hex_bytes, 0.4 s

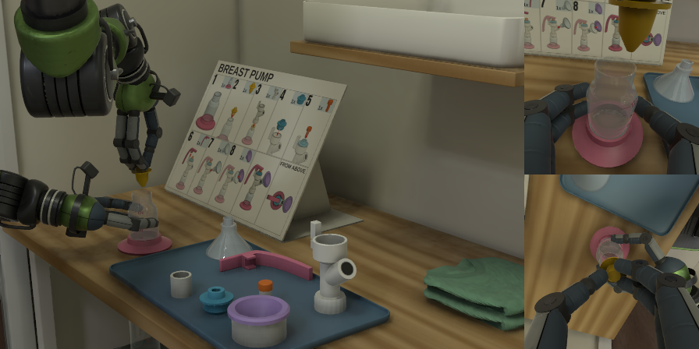R -214 374 1445, 1 100 -1, -45 -1 -89, 7, tips 0 -12 145, 12 11 146, -12 13 147. L -221 481 1448, 78 29 55, 58 1 -82, 43, tips 0 30 144, 12 -30 146, -12 -30 146. Base. Camera 1334, -1 27 96, 100 2 0

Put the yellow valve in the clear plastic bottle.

7FA7F681680C80A7EFFFF8008008008008008008008008007FE7FB802800800800C5C800800800800800800800800800800800800
